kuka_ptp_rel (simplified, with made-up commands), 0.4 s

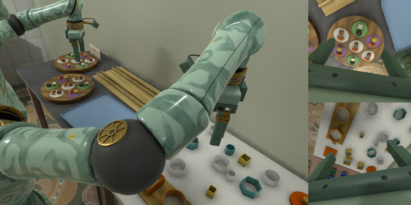R joints 155 62 -125 79 -120 135 -167, 497 -471 295, -1 0 -100, 77 64 0, 110. L joints 106 50 -72 100 149 -140 -112, 519 265 198, 0 0 -100, -61 -79 0, 99. Torso joints 216. Base. Camera 117 -653 634, 56 58 -59, 74 -67 5

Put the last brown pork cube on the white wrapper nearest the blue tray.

END
